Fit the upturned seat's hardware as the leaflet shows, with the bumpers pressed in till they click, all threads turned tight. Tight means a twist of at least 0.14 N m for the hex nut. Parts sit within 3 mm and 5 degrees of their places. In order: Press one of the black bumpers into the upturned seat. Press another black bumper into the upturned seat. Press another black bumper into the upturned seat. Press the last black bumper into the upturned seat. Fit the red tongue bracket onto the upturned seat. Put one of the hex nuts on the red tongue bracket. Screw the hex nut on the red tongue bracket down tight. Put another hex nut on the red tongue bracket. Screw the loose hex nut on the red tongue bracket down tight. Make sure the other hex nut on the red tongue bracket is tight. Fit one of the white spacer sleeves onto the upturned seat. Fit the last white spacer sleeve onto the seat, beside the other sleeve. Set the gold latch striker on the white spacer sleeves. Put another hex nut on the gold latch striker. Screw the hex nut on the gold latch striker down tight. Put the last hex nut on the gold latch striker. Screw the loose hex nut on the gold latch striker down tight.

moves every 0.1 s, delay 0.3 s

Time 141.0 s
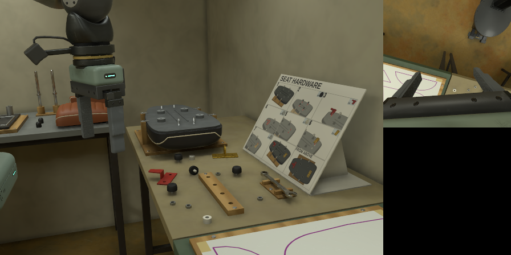C514 R459542400500600500440500580110e382462442

hold
B501500504
B504500514
B507500528
B510500541
B513499552
B516499561
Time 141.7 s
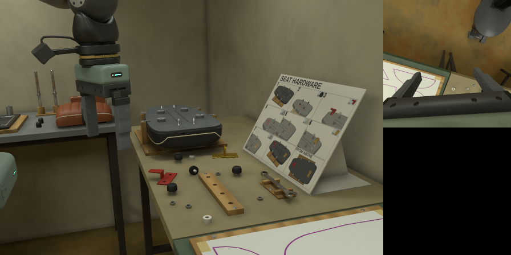C514 R462542404500600500437500578110e383462443

B517498568
B518496572
B518496572
B517496569
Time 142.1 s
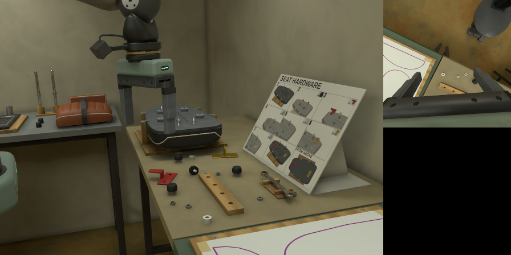C514 R479542428500600500425500566110e393462452

B516495565
B513494557
B508496547
B502499535
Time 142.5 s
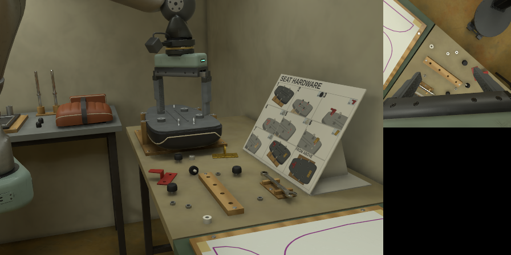C514 R493542461500600500412500548110e405462466

B499500522
hold
hold
hold
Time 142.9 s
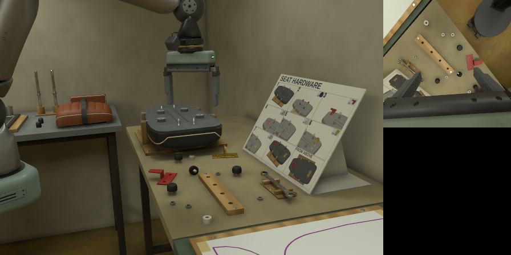C514 R498542481500600500407500536110e410462475

hold
hold
R498496500
R494495500500499500500
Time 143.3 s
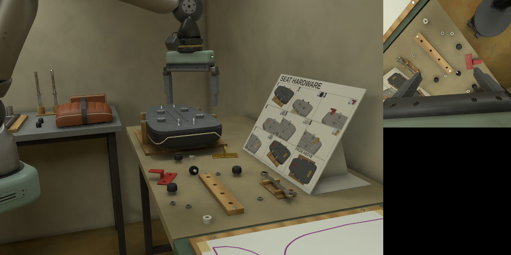C514 R497542482500600500407500536110e410462476

R490503500500492498500
R487513500500485496486
R485519500500478495500
R486521500500473494466
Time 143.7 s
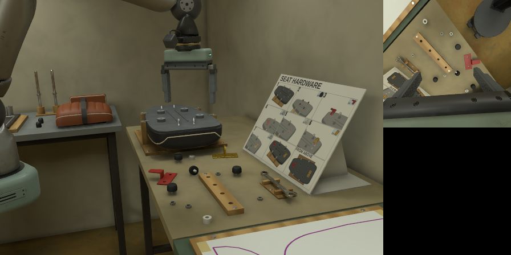C514 R496541482501600500406501533110e408461476

R487521500499471493500
R488519500498471493481
R489518500497471493500
R490519500496471493500
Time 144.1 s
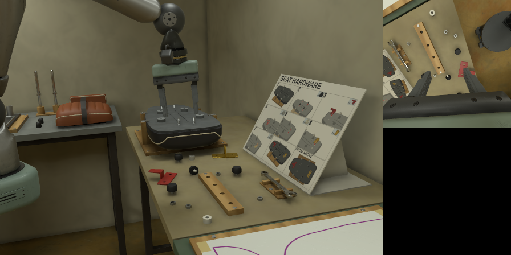C514 R490549482509600501400509498067e401458475

R491518500495471492500e491497494
R491518500494471492500e492497493
R491518500493472492500
R492519501492472492497
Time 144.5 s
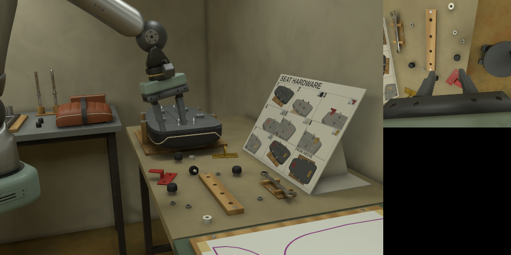C514 R485558482519598502413518454048e396455475

R492520500491472492500
R491521499490473492500
R491522500489474492500
R492523500489475492500
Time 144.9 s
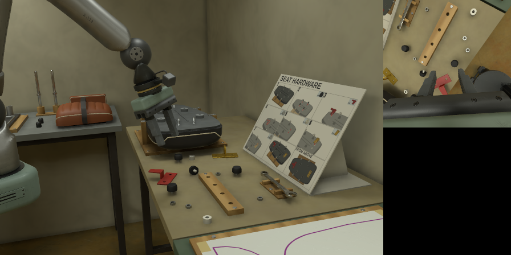C514 R481566483531595501444519419045e393454473

R495522499490480494500
R497520499492485496500
R498518500493488496500
R500517500496492497500
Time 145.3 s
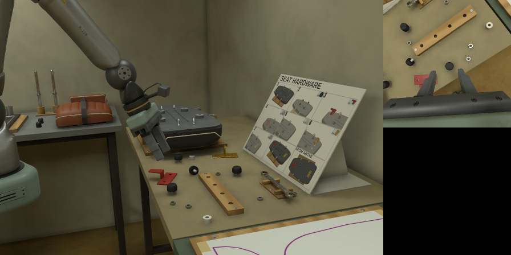C514 R477576482541591500481508402045e394454474

R503515501498497499500
R503510498
R502503500
hold
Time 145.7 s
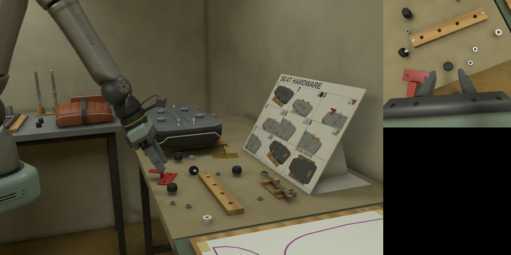C514 R477585483545589499497500400045e400456483

hold
R503507500
R507513500
R510517501
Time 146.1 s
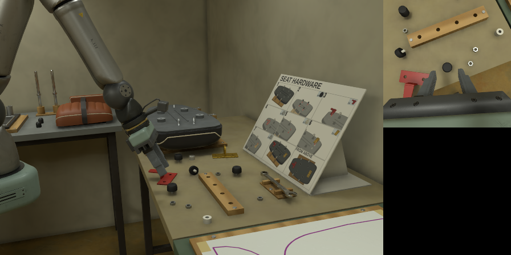C514 R478586482545589498497500400045e403457486

R510519500e520514517
R508517500e518513515
R507513500e514510510
R504508499e509507506
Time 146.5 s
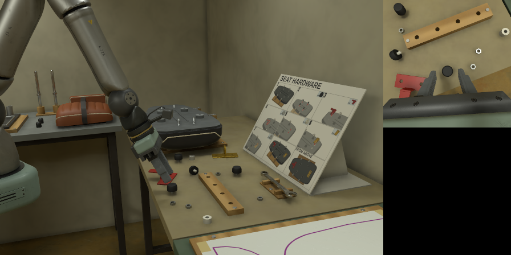C514 R481592482545589498497500400045e409461489

R503505500e505504504
hold
hold
hold
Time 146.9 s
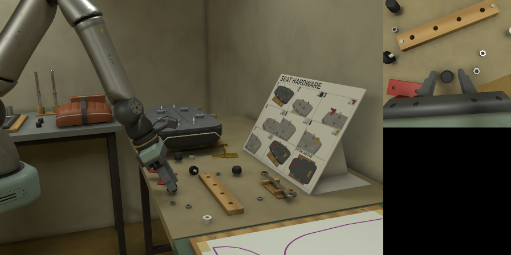C514 R484597482545589498497500400045e415465494

R500500500500500500460
R500500500500500500460
R500500500500500500463
hold
hold
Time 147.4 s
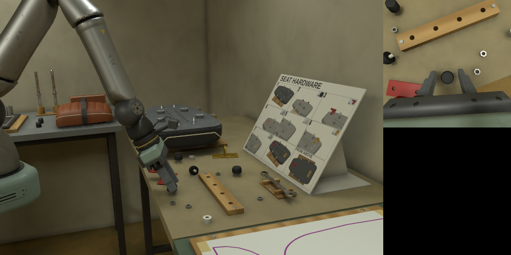C514 R484598482545589498497500400037e416466494

hold
R498492501
R496482503
R494471513499498499500
R494464526497496498500
R495463539495495498500
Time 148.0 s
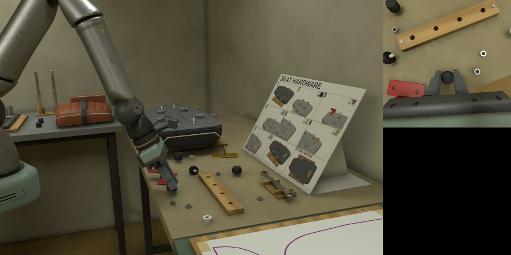C514 R484596482545589498497500400025e415465494

R498466549495494497500
R500471555495493497500
R500475557495493497500e483496513
R501477558495492497500e490498511
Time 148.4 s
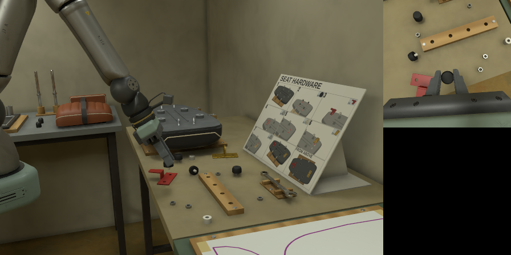C514 R482582493548588497502495400025e401457493

R501479560496491498500e495500513
R502482561497491498500e500502514
R502484561498491499500e504505514
R503486562499490500500e507507514
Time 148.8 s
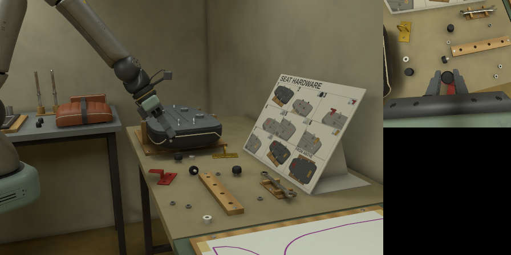C514 R483570518552585495513487402025e393454500

R503487562499489500500e510508514
R502489563500489501500
R502490563501489502500
R502491563502488503500
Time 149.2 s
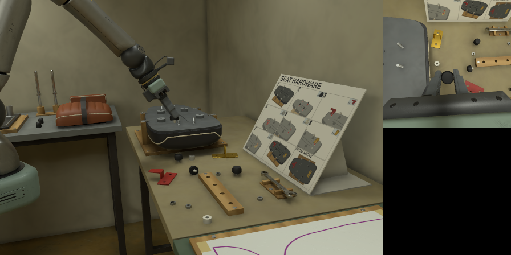C514 R485562546553585500526483405025e394456507

R502492564503487503500
R502494564503487503500
R502496564503487504500
R502497564503487504500
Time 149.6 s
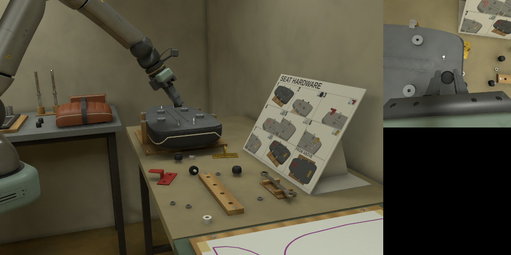C514 R486558574550586509543485411025e402462513

R503499564503488504500
R502503564503488504500
R502508562504489504500
R502513550503492503500
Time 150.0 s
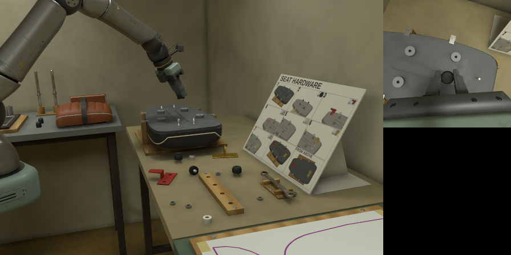C514 R488555603541588522561491421025e413472522

R502517536502494501500
R501515520
R501511507501499500500
R500505501
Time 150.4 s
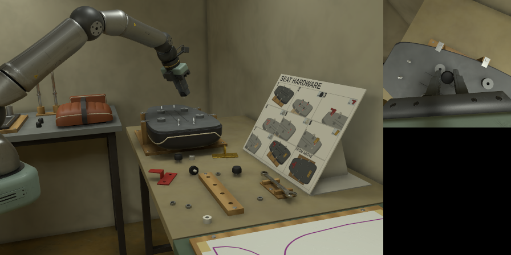C514 R490559629531590531573499431025e422491536

hold
hold
hold
hold
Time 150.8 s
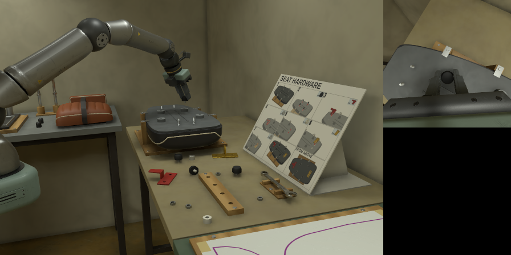C514 R491564634530589534575500434025e424496540

R500502500
R500504500
R499505500
R499505500
R499504500
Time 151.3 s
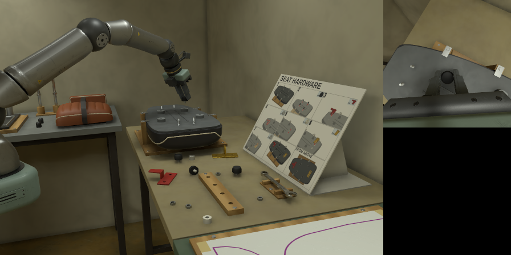C514 R491564634530589534575500434025e424496540

R498504500e503501498
R498504500
R500505500
R500505500
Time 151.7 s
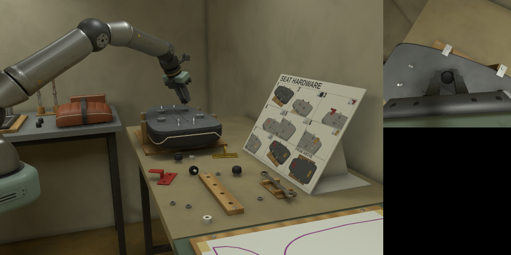C514 R490567634530589534575500434025e424497540

R500505500
R500505500
R500505500
R500504500
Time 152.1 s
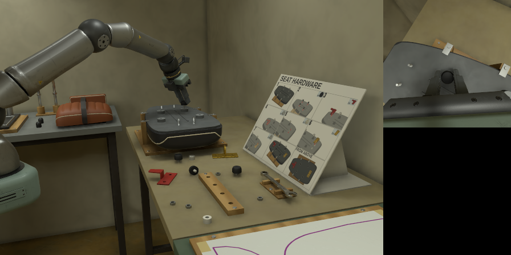C514 R490569634530589534575500434025e425497539

R500504500
R500505500
R500505500
hold
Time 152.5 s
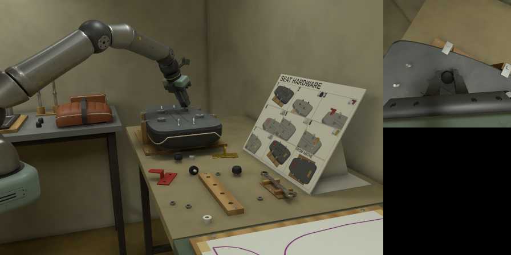C514 R490570634530589534575500434025e425498540

hold
R500503500
R500505500
R500508500
R500510500
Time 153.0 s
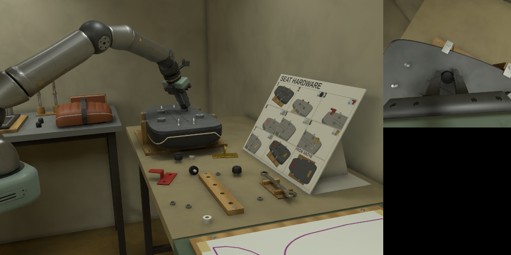C514 R490572634530589534575500434025e425498540

R500513500
R500515500
hold
R500515500
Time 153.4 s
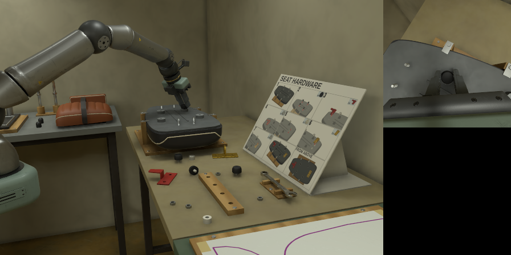C514 R490572634531589534575500434024e425498540

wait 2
R501510500
R500506500
R500503500
R500500500
R501499500
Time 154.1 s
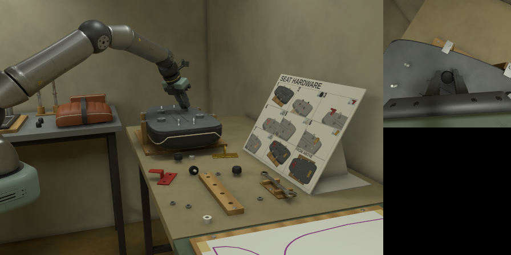C514 R490572634531589534575500434024e425498540

hold
R501498500
hold
hold
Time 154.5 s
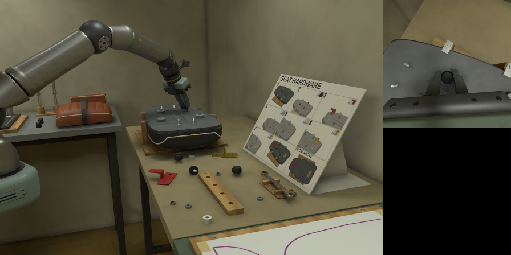C514 R490572634530589534575500434025e425498540

R500499500
R500500500500500500515
hold
R500501500
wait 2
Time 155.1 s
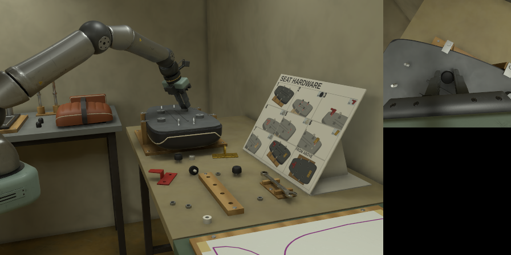C514 R490572634530589533575500434039e425499540

hold
R499492497
R498483491
R501478475501502500500
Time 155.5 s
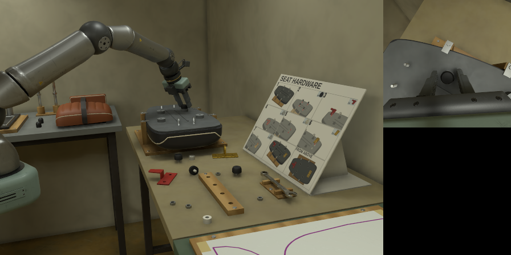C514 R490572634530589533575500434040e425499540

R505478459501505500503
R509482446500507499500
R511488440500508499504
R513494438500509500500
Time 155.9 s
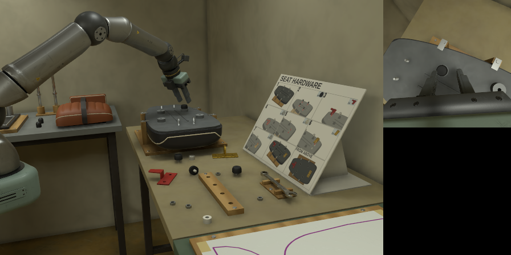C514 R490565626531589533573500432040e424492535

R514497437501510500500
R515500437501510500500e493479466
R515502437500511500500e493483469
R516505438500511499500
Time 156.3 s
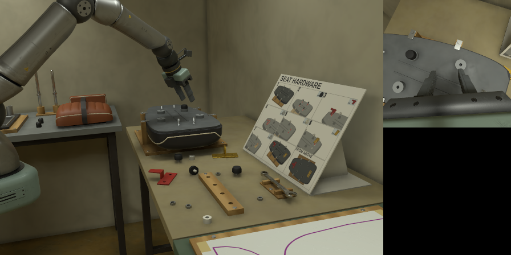C514 R494560600536588530564500423045e420476519

R517506438500511499500
R518507438500512499500
R519510439500512499500
R519512439500512499500
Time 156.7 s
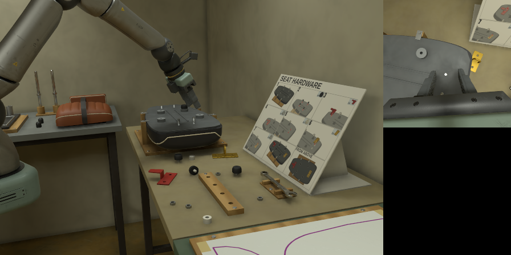C514 R500562571542587524550500413045e416468506

R520514440500511499500
R521517442500510499500
R524521443500510499500
R525526447500509500500
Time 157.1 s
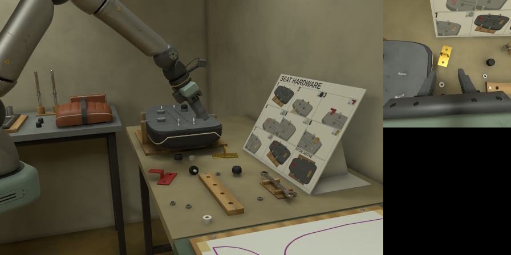C514 R507566543547587516533500406045e414465498

R526530453500507499500
R526532466500506499500
R523531480500504499500
R516523492500502500500
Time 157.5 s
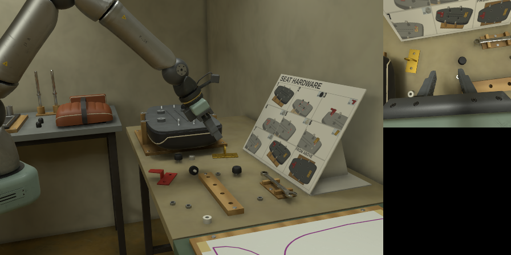C514 R517576519550586510520500402045e419468491

R509514498
R503506501
hold
hold
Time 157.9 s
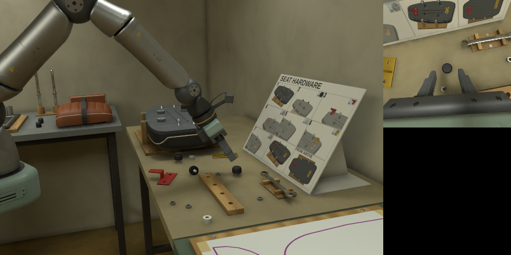C514 R525588510551586507515500401045e429477489

R504507502
R509514502
R511517502
R509515501500500499500
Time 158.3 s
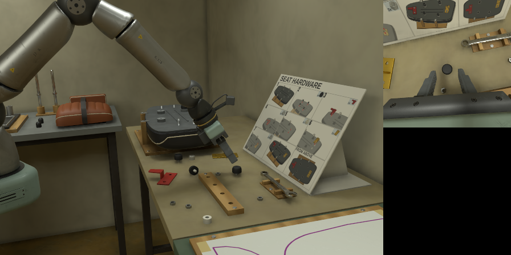C514 R526589510551586507515500401045e430478490

R506511501
R504507501
hold
hold
